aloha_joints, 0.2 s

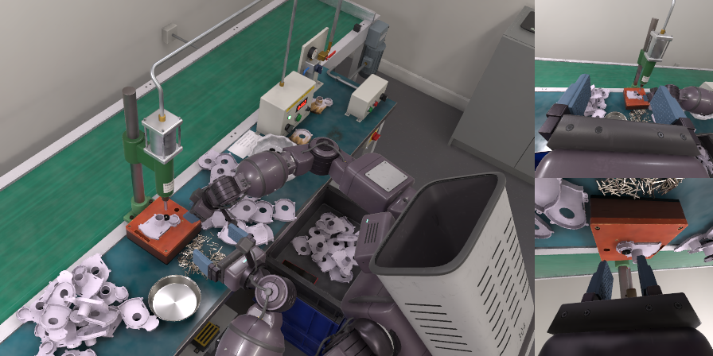R joints 130 40 -74 84 -119 74 -121, 863 72 140, 53 17 -83, -30 96 0, 40. L joints 59 93 45 140 62 -78 -129, 600 312 472, 99 -13 -7, -14 -99 -4, 94. Torso joints 38. Camera 219 859 1427, 31 -60 -73, -82 -57 11
[1.023, 1.621, 0.789, 2.442, 1.090, -1.366, -2.253, 1.00, 2.268, 0.699, -1.283, 1.462, -2.085, 1.288, -2.119, 0.42, 0.038]

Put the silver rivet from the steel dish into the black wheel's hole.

done
